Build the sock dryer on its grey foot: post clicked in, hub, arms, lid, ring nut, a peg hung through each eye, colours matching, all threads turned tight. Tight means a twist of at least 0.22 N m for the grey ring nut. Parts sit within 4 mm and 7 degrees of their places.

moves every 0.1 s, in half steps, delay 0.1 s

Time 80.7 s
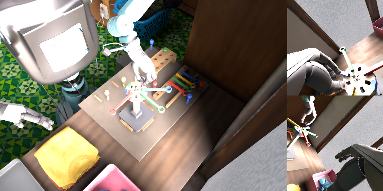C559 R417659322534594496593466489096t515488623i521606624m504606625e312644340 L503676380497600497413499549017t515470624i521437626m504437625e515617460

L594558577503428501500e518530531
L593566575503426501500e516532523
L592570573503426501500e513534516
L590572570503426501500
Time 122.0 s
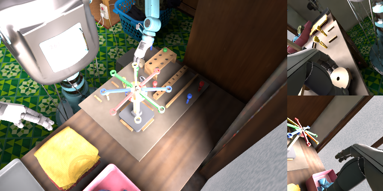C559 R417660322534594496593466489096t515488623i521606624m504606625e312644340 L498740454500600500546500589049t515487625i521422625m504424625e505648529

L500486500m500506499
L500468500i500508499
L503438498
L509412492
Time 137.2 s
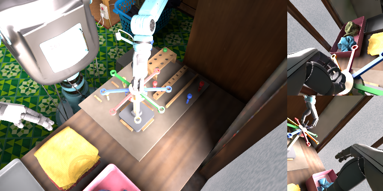C559 R417660322534594496593466489096t515488623i521606624m504606625e312644340 L495676372489599495491504600021t514474624i521436625m503439625e520628469

Lm501507497
hold
L500502500
L500504500
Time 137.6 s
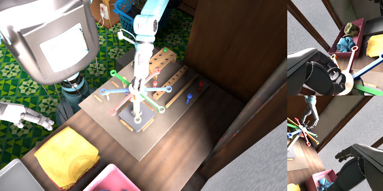C559 R417660322534594496593466489096t515488623i521606624m504606625e312644340 L495676372487599495491504600022t514474624i521436625m504438626e520628469

L500506500
L500508500501500497500
L500510500502500496500
L497510499502500492500
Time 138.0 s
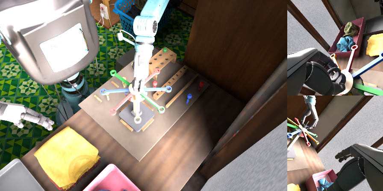C559 R417660322534594496593466489096t515488623i521606624m504606625e312644340 L495677372488599495491503600022t514474624i521436625m504438626e520629469

L496508498502498489500
L497504499502498492500
Lt503481495
Lt504478494i499515495m501507497
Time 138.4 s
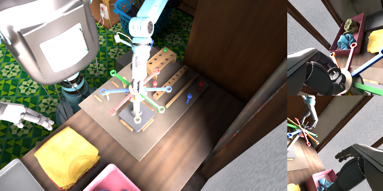C559 R417660322534594496593466489096t515488623i521606624m504606625e312644340 L495678372494600497490503600022t514474624i521436625m504439625e520627467

Lt504476493i499516494m501508497
L500502500500496500500t504473491i499518493m501509496
L500502500499474503500
L501504502501446504500e492478488
L499504503499420503500
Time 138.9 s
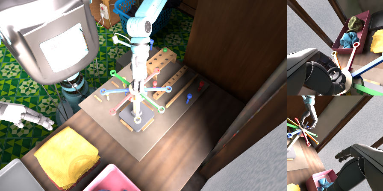C559 R417660322534594496593466489096t515488623i521606624m504606625e312644340 L495678372493600496478503598022t513474624i522437625m505438625e519627467

L498504501498404501500
L501502502500398500500t512474492m500512496
L504502502500404500500t518475492m500514495e464478425
L502502503499434498500t523475493m499515494
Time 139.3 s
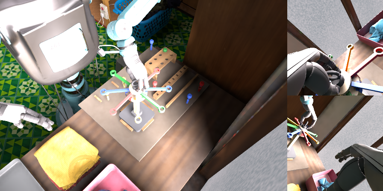C559 R417660322534594496593466489096t515488623i521606624m504606625e312644340 L495678372496600492423502564020t500472622i523439624m505435627e515622457

Lt526474492
L503504505500510500500
L505504504501540502500
L505504504501566502500e528512560
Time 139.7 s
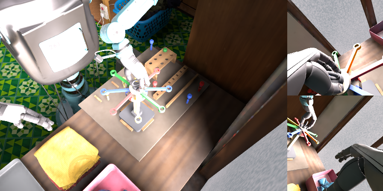C559 R417660322534594496593466489096t515488623i521606624m504606625e312644340 L495679372498600491417503556021t511474624i523440624m503435626e512620451

L505502504502584499500
L504502502500590500500t510473491
L501502502501592502500t505474491
L498502501501590502500t500475492m501510496
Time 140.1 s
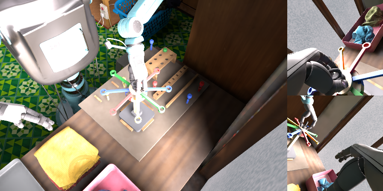C559 R418660322534594496593466489096t515488623i521606624m504606625e312644340 L495679372493600495463502593019t525473624i522438624m503440625e518624464

L497502499498584501500t495476492
L498500501498562501500
L498500501498530501500t494476492e502510499
hold
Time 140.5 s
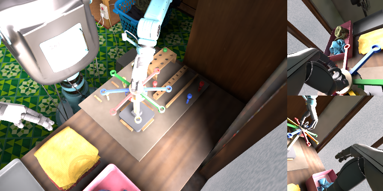C559 R417660322534594496593466489096t515488623i521606624m504606625e312644340 L495679372491600498513503599019t525472624i521437624m503440625e520630467

Lt493476492m502509496
Lt496477493i499516495m501509496
Lt497488497i499508498m501505498
Lt501500500i499500500m499500500
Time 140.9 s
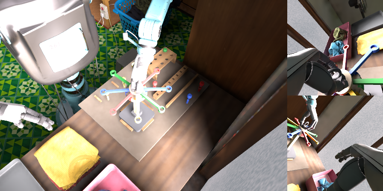C559 R417660322534594496593466489096t515488623i521606624m504606625e312644340 L495679372491600498514503599021t524474625i521437625m503439625e520630467

Lt501500500i500499500m500499500
Lt501501500i500498500m500499500
Lt500501500i500498500m500498500
Lt500503500i500497500m500497500
Lt496508499i500490500m500487499
Lt493508500i500490500m501485499
Lt492506500i500494501m501489500
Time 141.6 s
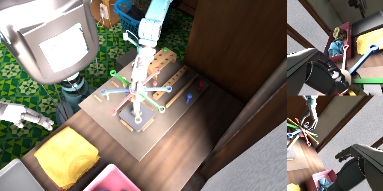C559 R417660322534594496593466489096t515488623i521606624m504606625e312644340 L495679372491600498515503599031t524478624i521431625m503433625e520630467

Lt494501500i500499500m501499500
L500496500509502492500t496504500i500496500m500498500
L498488497523502480500t499503500m500498500
L495482489532502479500
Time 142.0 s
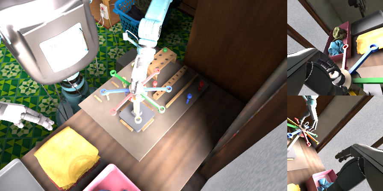C559 R417660322534594496593466489096t515488623i521606624m504606625e312644340 L495679372493600501515501599045t516483624i521424625m504423625e520629466

L495482482532502486500t500501500
L506490479529500493500
L517498479524500496500
L521500474515500497500
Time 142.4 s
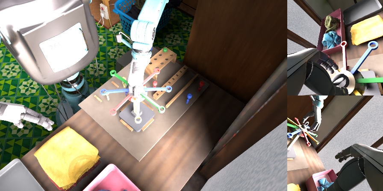C559 R417660322534594496593466489096t515488623i521606624m504606625e312644340 L495675370504597523515477596050t515486624i521421625m504421625e514623452

L518500466
L506500462
L492502462
L476500468t500497500e479496468
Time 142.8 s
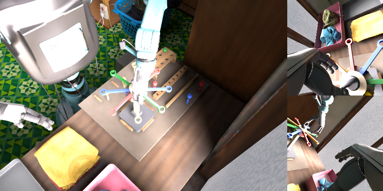C559 R417660322534594496593466489096t515488623i521606624m504606625e312644340 L499675364505595529515470594053t515488625i521421625m504421625e509624443

L466500477t500496500e480490477
L461500495t501495500
L461502514
L471500529t503497500
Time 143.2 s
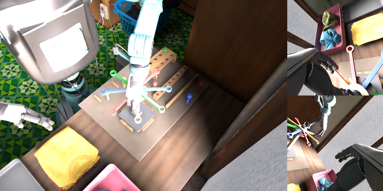C559 R417660322534594496593466489096t515488623i521606624m504606625e312644340 L493676359505595529515470594050t513486624i521421625m504421625e506623439

L483500540
L503500541t504501500
L522500536t502503500
L534502523t501505500
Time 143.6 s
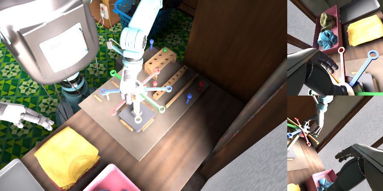C559 R417660322534594496593466489096t515488623i521606624m504606625e312644340 L489676366505596529515471594045t516480624i521421625m504421625e509621445

L542500508t499506500
L539500491t498506500
L534500475t497505500e489500481
L517502464t496503500e483504468
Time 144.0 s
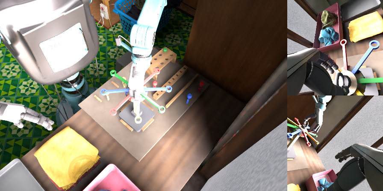C559 R417660322534594496593466489096t515488623i521606624m504606625e312644340 L496676369505596529515471594050t519485624i521421625m504421625e511623448

L501500458t496500500e478504464
L484502462t496498500
L471500471t497496500
L461500488t499494500
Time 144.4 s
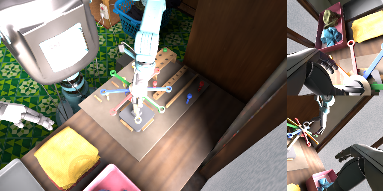C559 R417660322534594496593466489096t515488623i521606624m504606625e312644340 L498676361505596529515470594055t514491624i521421625m504421625e507623441

L457500504t501493500
L464500522t504494500
L476500536t505497501
L493500540t505500501
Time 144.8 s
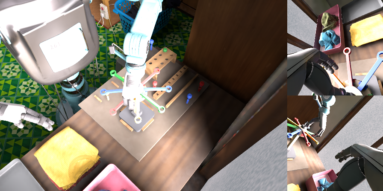C559 R417660322534594496593466489096t515488623i521606624m504606625e312644340 L490676361505596529515471594048t511484624i521421625m504421625e507622440

L509502539t505502501
L528502532t503504500
L539500519t502506500e513500523
L542500501e503500505
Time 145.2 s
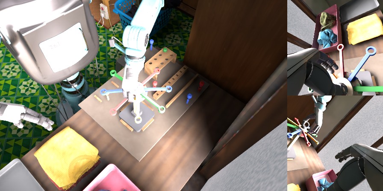C559 R417660322534594496593466489096t515488623i521606624m504606625e312644340 L491676368505596529515471594046t518481625i521421625m504421625e511622447

L538500482t497505500
L527500468t496504500
L512500461t495502500
L493502461t495499500
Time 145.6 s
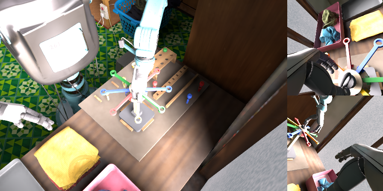C559 R417660322534594496593466489096t515488623i521606624m504606625e312644340 L498676366505596529515471594053t519489625i521421625m504421625e510623446

L477502465t496496500
L464500478t498495500
L458500494t500494500
L460500512t502494500
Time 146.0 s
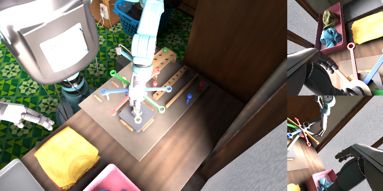C559 R417660322534594496593466489096t515488623i521606624m504606625e312644340 L495676360505595529515470594054t511490624i521421625m504421625e507624439

L468500528t504496500
L485500539t505498500e516484531
L500500543t506500500
L517500537t504503500
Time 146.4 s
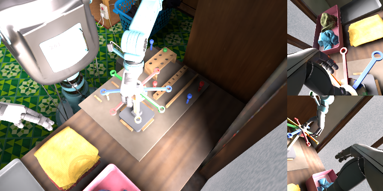C559 R417660322534594496593466489096t515488623i521606624m504606625e312644340 L489676364505596529515471594046t513481624i521421625m504421625e508622442

L534502526t502505500
L541502511t500506500
L542502494
L532500476t497505500
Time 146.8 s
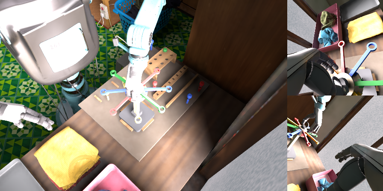C559 R417660322534594496593466489096t515488623i521606624m504606625e312644340 L494676369505596529515471594048t519483624i521421625m504421625e511622448

L522500464t495503501
L505500461
L486500461t495497500
L470500469t497495500
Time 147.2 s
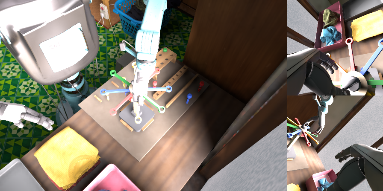C559 R417660322534594496593466489096t515488623i521606624m504606625e312644340 L499676363505595529515470594056t516492625i521421625m504421625e509624443

L460500483t498493500e484492484
L459500503t501493500e496486501
L462500518t503493500e503484512
L474502534t505496500
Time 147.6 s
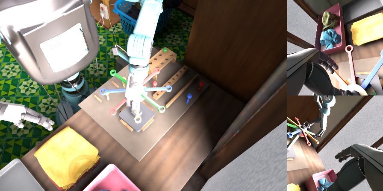C559 R418660322534594496593466489096t515488623i521606624m504606625e312644340 L492676360505596529515471594050t510486624i521421625m504421625e506623439

L489502541t506499500
L504500538t506502500
L516500528t503505500
L516484516494500502500t501507500
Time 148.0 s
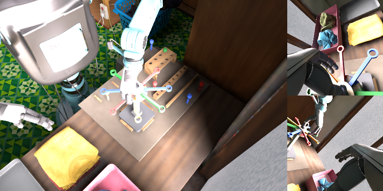C559 R417660322534594496593466489096t515488623i521606624m504606625e312644340 L489676367505596529515471594043t516479624i521421625m504421625e509621445

L506460508485500503500t499503500
L506448508478500503500t497495500i500506500m500506500
L513452513473500503500t497489500i500512500m500511500
L522468519473500506500t498489500i500512500m500512500
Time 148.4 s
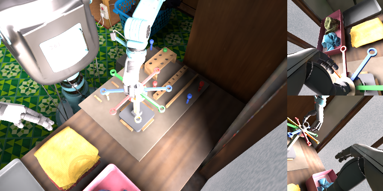C559 R417660322534594496593466489096t515488623i521606624m504606625e312644340 L491670369504598520515480597045t517482624i521422625m504422625e513620452

L529484522473500506500t499494500i500508500e528514570
L524496518479500504500t500495499i500504499m500502499e519512554
Lt500501500i500502500m500502500
Lt500498500i500503500m500503500
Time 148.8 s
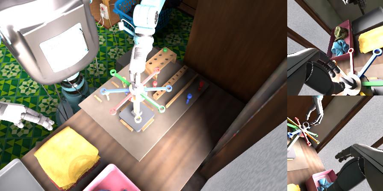C559 R418659322534594496593466489096t515488623i521606624m504606625e312644340 L496666372500600501515499599022t515471624i521434625m504434625e518622465

L499500498t500499501
Lt500499500m500501500
Lt501488497i500508498m500504499
L500502500500478500500t499500500i500499500m500499500
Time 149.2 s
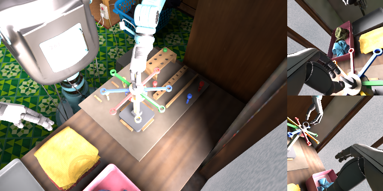C559 R417660322534594496593466489096t515488623i521606624m504606625e312644340 L496666372500600500515500599019t515470624i521437625m504436625e518622466

L500502500500448500500t500493499i500504499m500502500
L498502501500424500500t499505502i500496501m500499501
L499502503500412500500
L499502503500406500500i500497501e469454461
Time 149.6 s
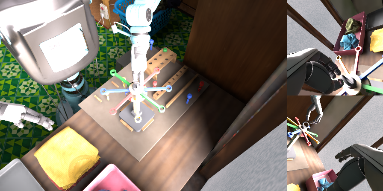C559 R417660322534594496593466489096t515488623i521606624m504606625e312644340 L496666373500600501483499599011t515465623i521440624m504438625e516617465

L498504501500402500500
L497504502499402498500e454460435
L497504502499404498500
L498502501500410500500
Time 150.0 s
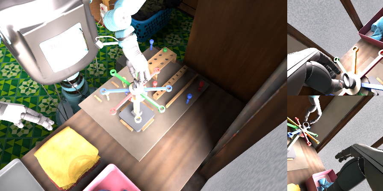C559 R417660322534594496593466489096t515488623i521606624m504606625e312644340 L496667373500600501424500565017t515469625i521437625m504437625e509608455

L497504502500418500500e455492436
L497512502500444500500
L497524499500476500500
L500532500
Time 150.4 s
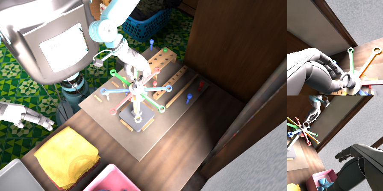C559 R417660322534594496593466489096t515488623i521606624m504606625e312644340 L495668374500600500401500514017t515469625i521437625m504437625e500606443

L503530501
L502520499500522500500
L502508499500552500500e526498538
L502500499500574500500
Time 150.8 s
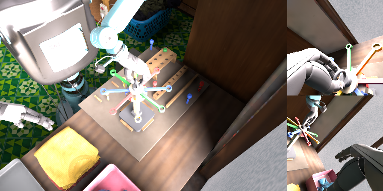C559 R417660322534594496593466489096t515488623i521606624m504606625e312644340 L495674373500600501401500517017t515469625i521437625m504437625e502609442

L503498501500582500500
L503500498500588500500
L503500498501592502500t499499499e545528571
L503500498499596503500
